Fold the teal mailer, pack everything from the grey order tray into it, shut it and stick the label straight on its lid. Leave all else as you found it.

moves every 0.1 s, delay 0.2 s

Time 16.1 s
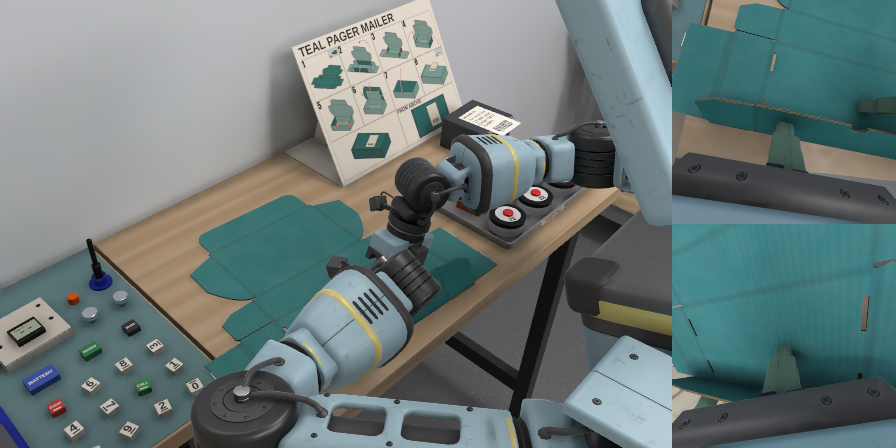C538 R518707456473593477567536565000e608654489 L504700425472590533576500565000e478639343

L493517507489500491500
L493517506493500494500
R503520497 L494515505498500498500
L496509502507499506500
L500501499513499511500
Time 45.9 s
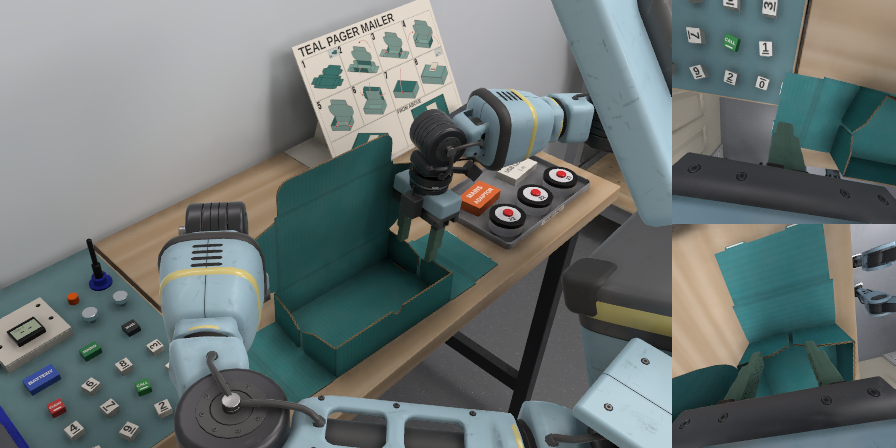C538 R534693474492600496563502422058e613640495 L462687411500600500576500565000e476630336

L497513491
L494524482
L493529480
L494529484
L496532491
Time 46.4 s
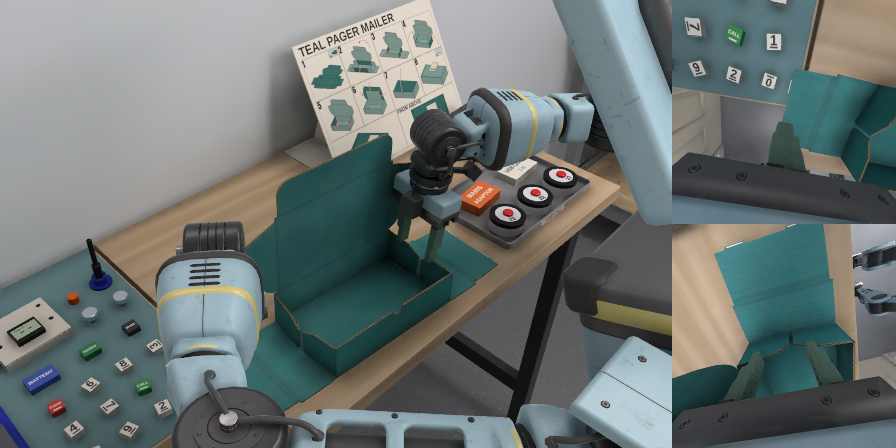C538 R534693474492600496563502422058e613640495 L461693406500600500576500565000e476632333

L498533497
L500524501
L502514502
L505506505
L508503507e500498506
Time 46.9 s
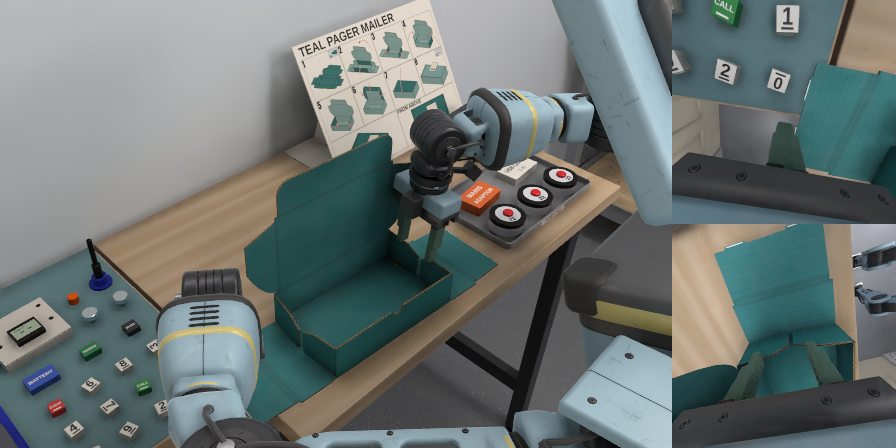C538 R534693474492600496563502422058e613640495 L460708403500600500576500565000e477639330

L506499506
L504497505
L503494505
L503491505501500499500
L504489506503500497500
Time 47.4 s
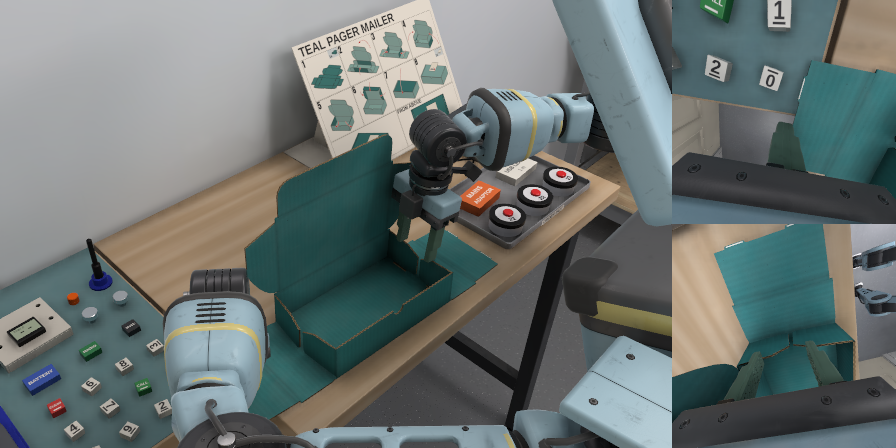C538 R534693474492600496563502422058e613639495 L462708404499600499576501565000e477639331

L505488507506500494500
L507487507511500488500
L508487508515500483500
L509487509514500484500
L510487511511500488500
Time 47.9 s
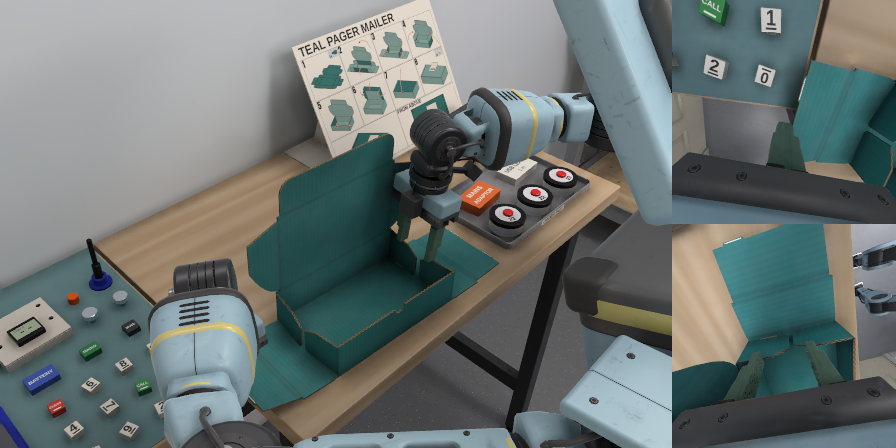C538 R534693474492600496563502422057e614639495 L463702405511599510575485565000e477638328

L510487512506500493500
L509486513
L510484514
L511482513e499491507
L513482513e499490508
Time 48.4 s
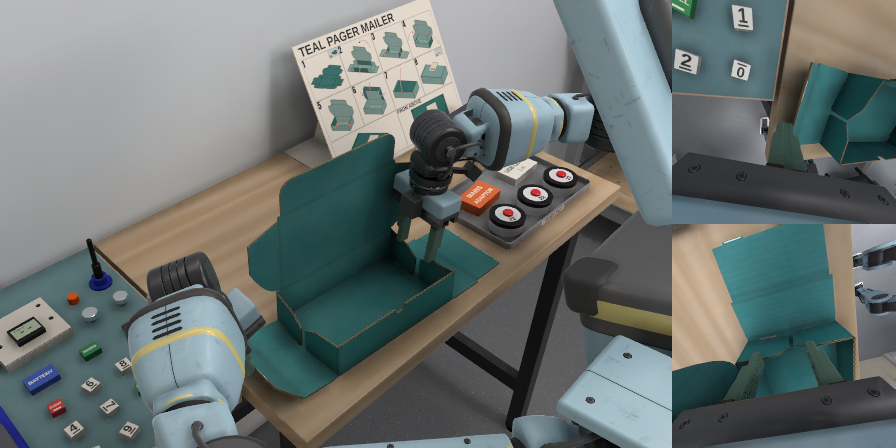C538 R534693474492600496563502422057e613639495 L468694410525594522571467562000e477639325

L514483515501500500517
L516488516
L517492517500500500532
L518498517500500499500
L518503517501500499526
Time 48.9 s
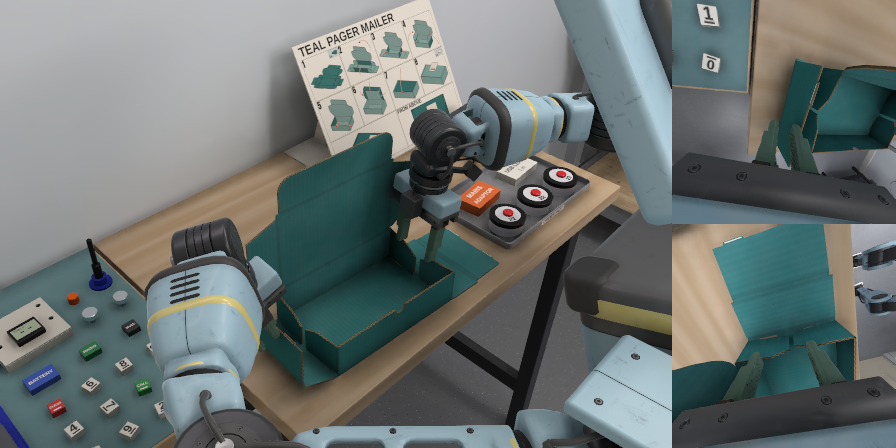C538 R534693474492600496563502422059e613639495 L475686417525594522571467562023e476635329

L518509517501500499500
L517511516501500498514
L516514515501500498500e501504510
L514514513501500499506
L508509509501500499500
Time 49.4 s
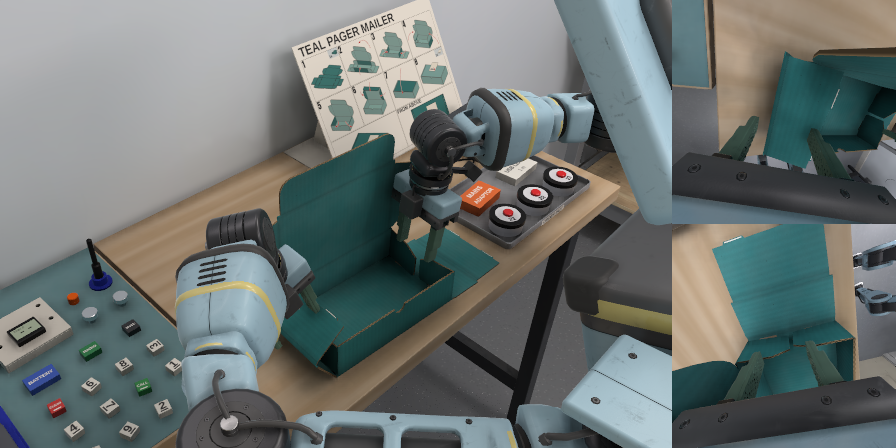C538 R534693474492600496563502422057e613639495 L486690426527593523570464561067e477637337

hold
hold
hold
L504503505
L508506510500500500494
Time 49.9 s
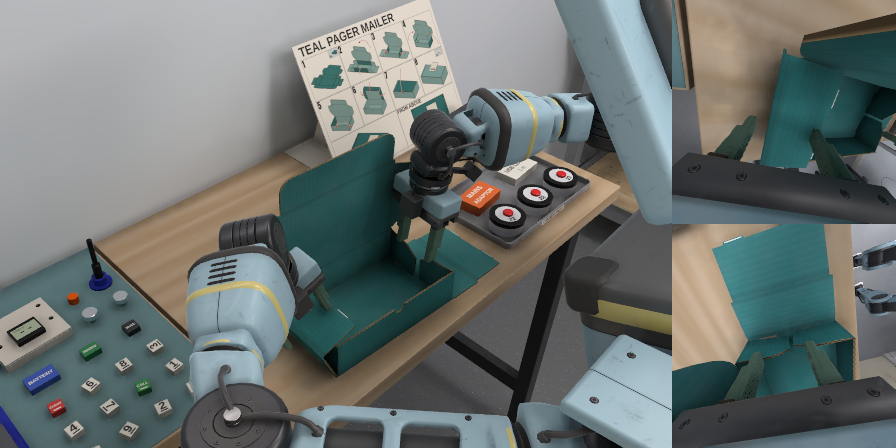C538 R534693474492600496563502422057e613639495 L488692428528593524570463561073e477638338

L510505511499500501500
L509503510498500503490
L505504508494500507500
L501507506490500511497
L498509505488500514500
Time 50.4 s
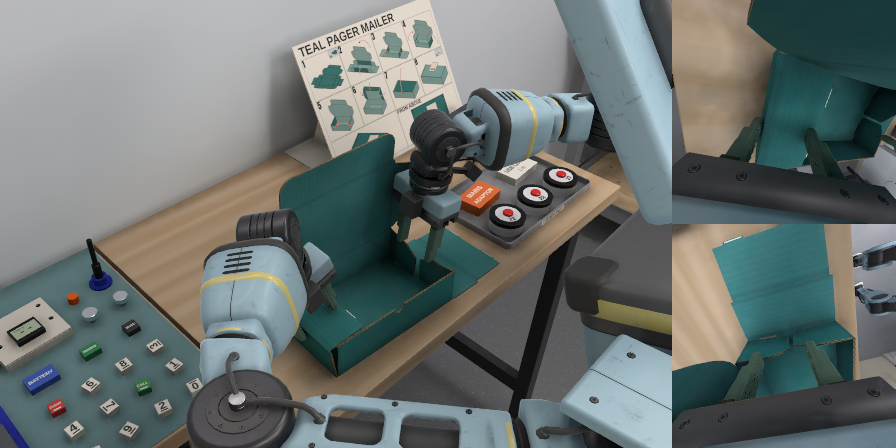C538 R534693474492600496563502422057e613639495 L492693432524595520572469562057e478638345

L496510504488500514500
L495512502490500512500
L494514500492500510493e505496518
R501509500499500498500 L495516499495500506500e503499510
L495515498498500502492
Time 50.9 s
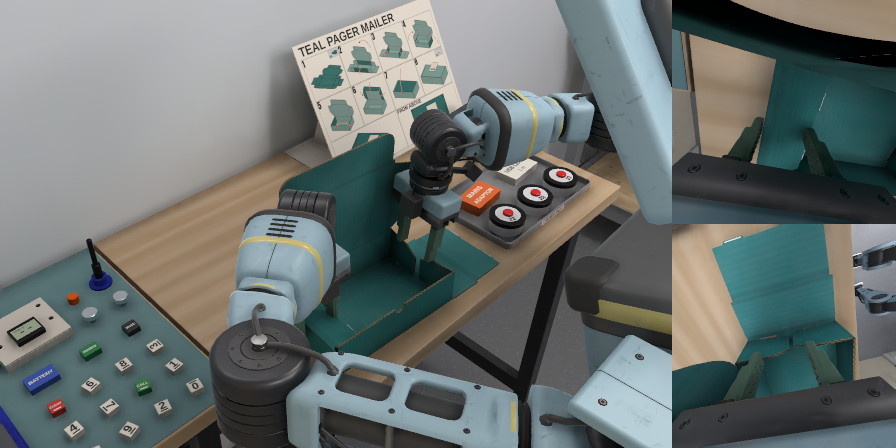C538 R534693474492600496563502422058e613639495 L491698433503600503576496565050e480635356

L495515496
L495514496499500500490
L495510497
L495506497500500500492
L495504497
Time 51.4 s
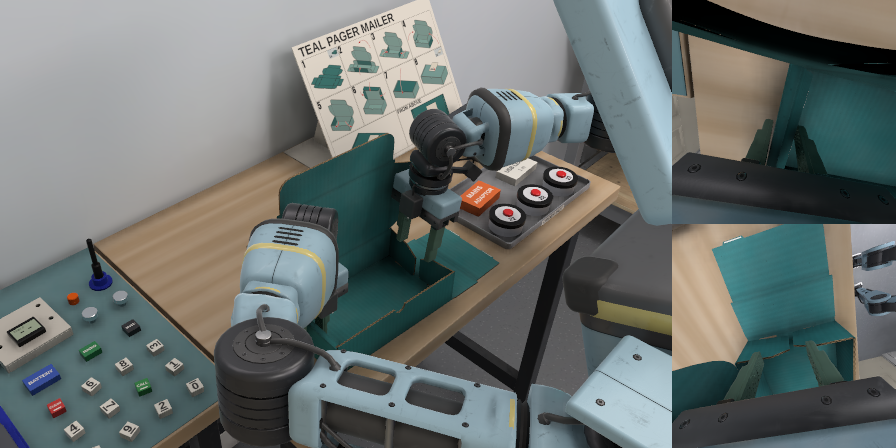C538 R534693474492600496563502422058e613639495 L489704432500600499576500565031e481636358

L495503496500500500491
L494503496
L495503497499499501491
L495502497
L497502498499500501497
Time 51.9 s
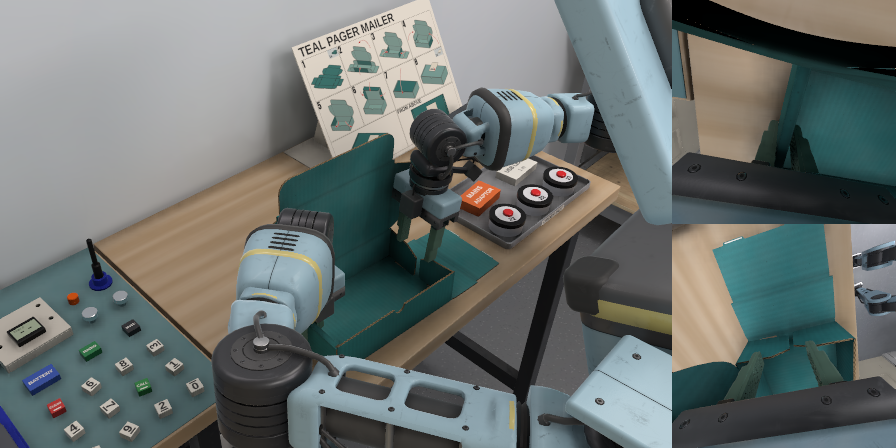C538 R534693474492600496563502422057e613639495 L488705431501600501576499565011e480637356

L497502498499500501495
L498502499499500500495
L498502499499500500495
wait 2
R501507500499500498504 L494502505502500503514
R501506500499500498506 L491501509506500506506
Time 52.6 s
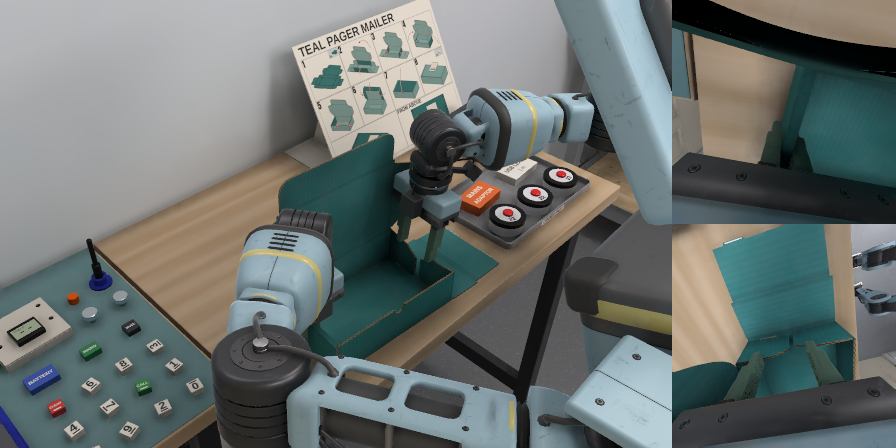C538 R534693474492600496563502422057e613639495 L488705431500600501576500565009e480637356

R501505500 L493498508512500512500
R501504499 L496496504518500516500
L498495501521500518500e493497473
L499495500521500518500
L499495501521500518500
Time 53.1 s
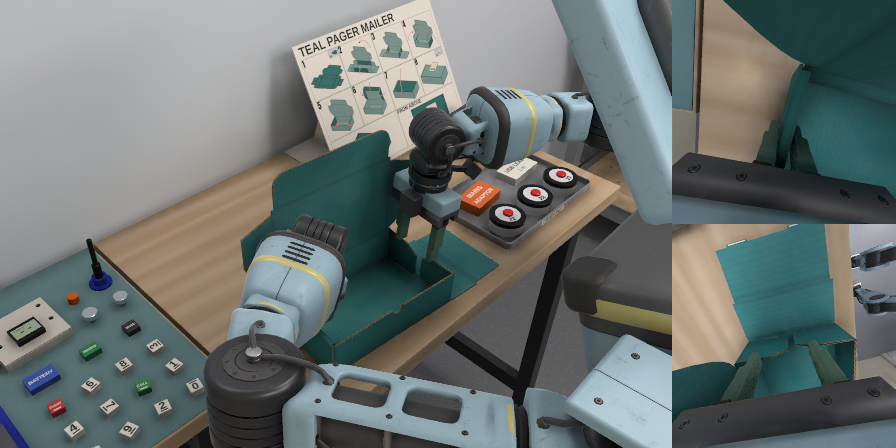C538 R534693474493600495563501422063e613639495 L485704434481596521576501565016e478636348

L499495501520500517493
L500497501513500511500
hold
hold
hold
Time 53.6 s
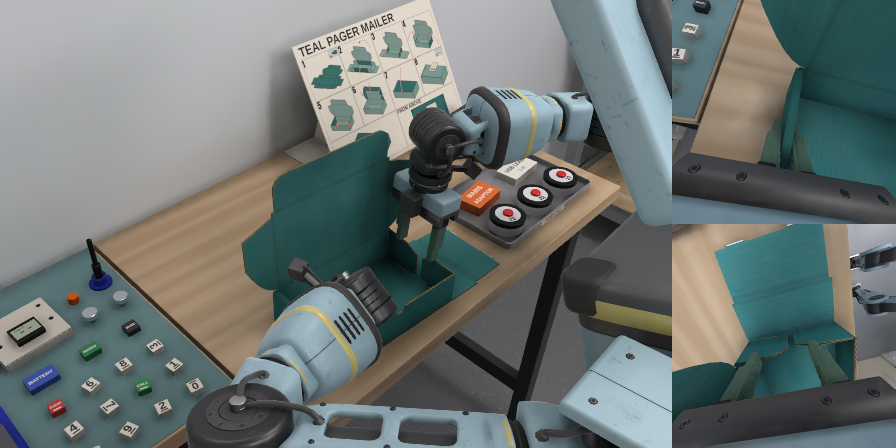C538 R534693474493600495563501422063e613639495 L485702434459577548576500565010e477640340

L500504501
L500507501
L500511501
L500515501
L500516500e501505504
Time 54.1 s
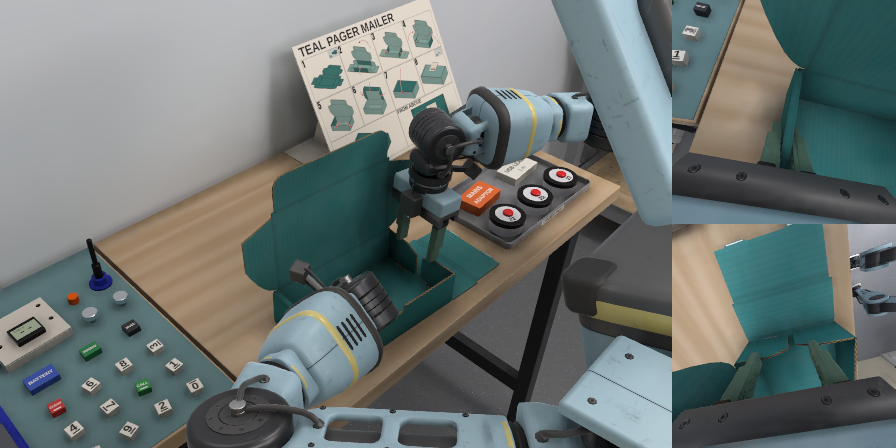C538 R534693474493600495563501422063e613639495 L485703434458576549576500565010e477641340

L500518500
hold
L500517500
hold
hold
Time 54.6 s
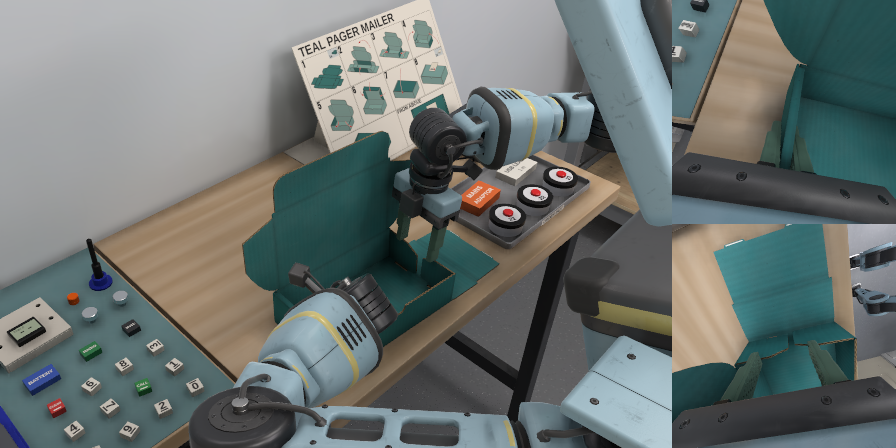C538 R534693474493600495563501422063e613639495 L485704434459577548576500565010e477641340

R500503500499500499517
R500495500
R500485501500499500504
R505472505500496500500
R513470508500490499484
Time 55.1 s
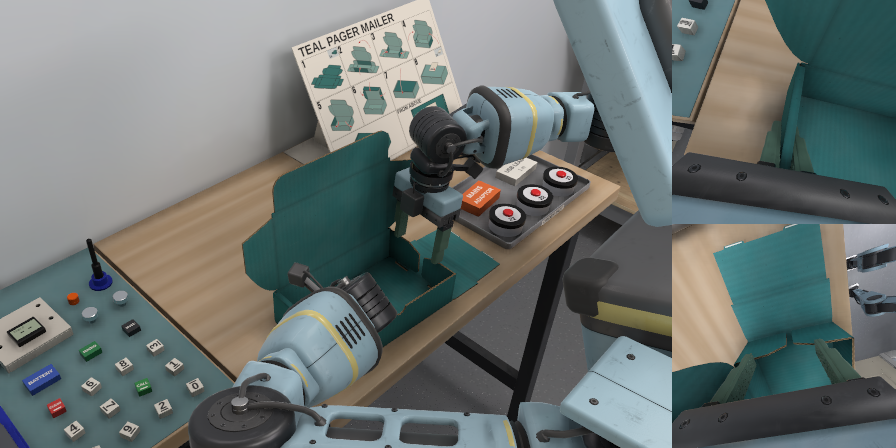C538 R535691473493600495563500422080e613639495 L485705434459578548576500565010e477641340

R516479512501480500500
R515492515502471500488
R515499517502468499500
R515502516501467499487
R515503516501467499500
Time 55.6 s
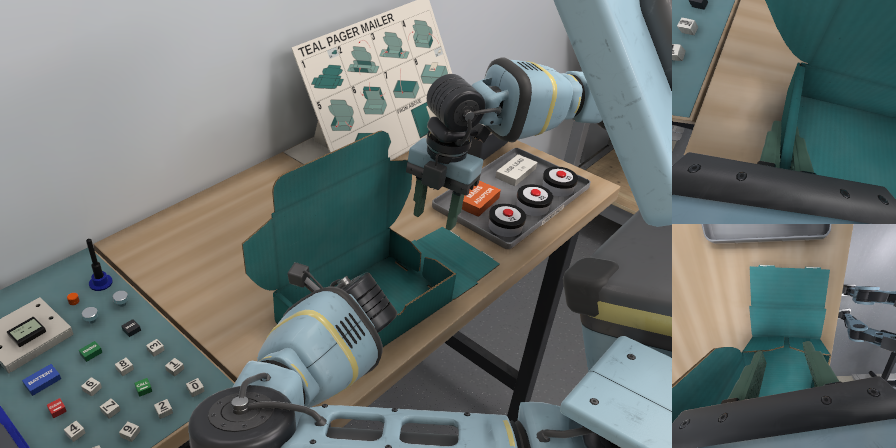C538 R542681478495600495586502448051e619634498 L485705434459578548576500565010e477641341

R515504516502467499487
R515504516502466499500
R515505515502466499488
R516507514502467499500
R516508513502467499487e516499503
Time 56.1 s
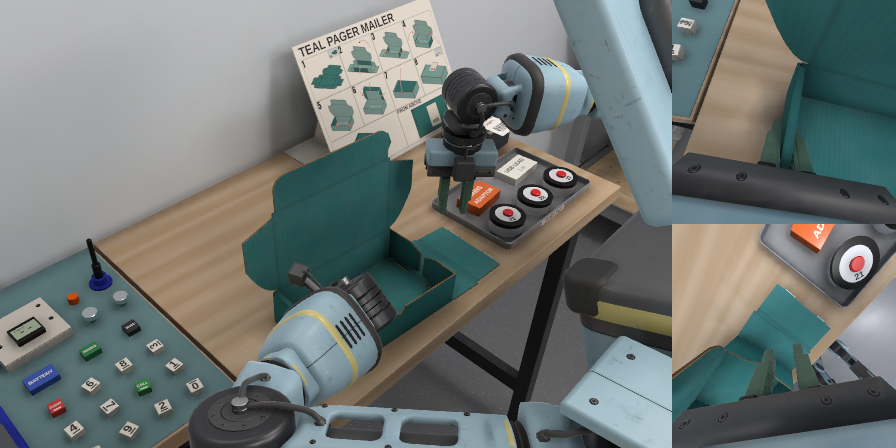C538 R551682487498600496600502509019e627634500 L485705434459578548576500565010e477641340

R516508513502467499500e516498503
R515507513502469499500
R509506508501480499500
hold
hold
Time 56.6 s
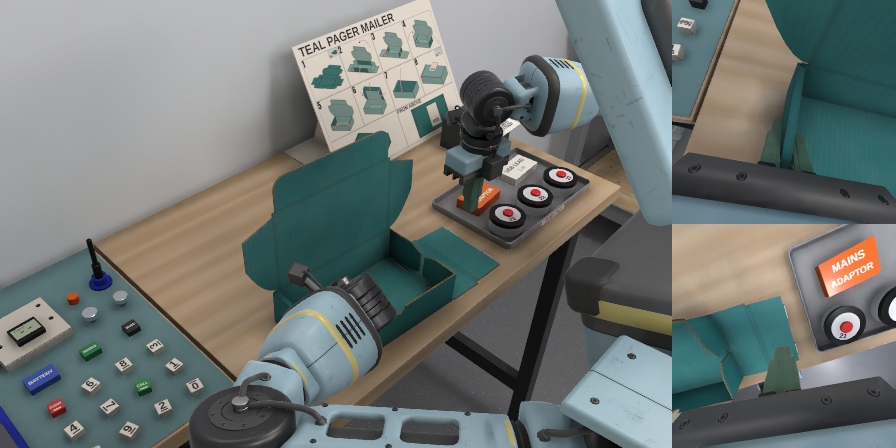C538 R560685493500600500578500563000e635634502 L485705434459578547576500565010e477641341

hold
hold
hold
R500500501
hold
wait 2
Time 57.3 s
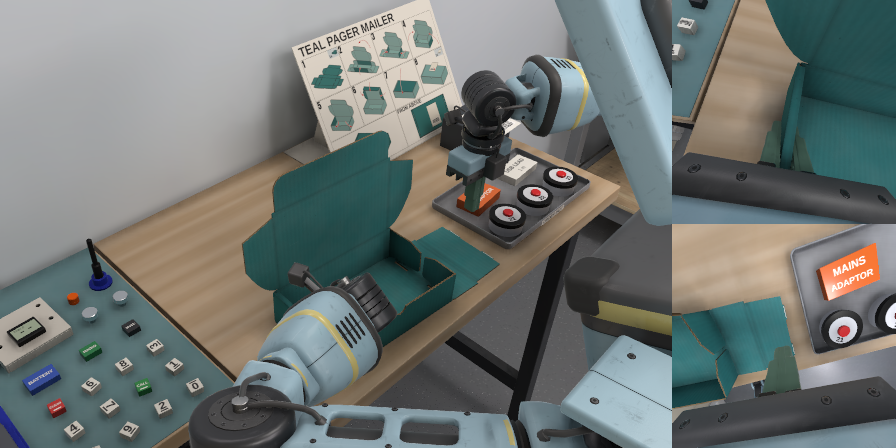C538 R560685493501600500576499564000e636634502 L485705434459578547576500565010e477641341

R507514502
R515527503
R517533504
R513533504
R507535503
R502534502
